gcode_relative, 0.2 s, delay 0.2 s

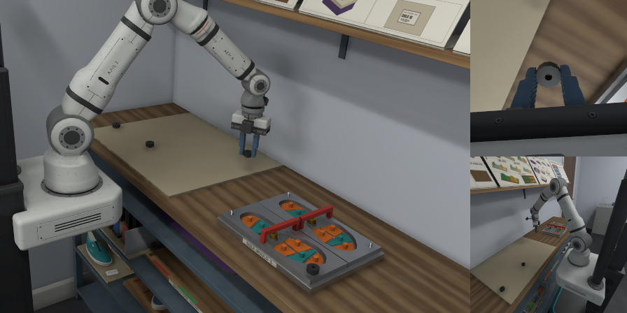R 560 -156 113, 0 1 -100, 53 -85 -1, 28. Base. Camera -442 -1271 763, 59 69 -41, 78 -62 9

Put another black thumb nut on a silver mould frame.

G91 G1 X11.2 Y-49.6 Z-2.7 A0.0 B0.0 C0.0 S0.2
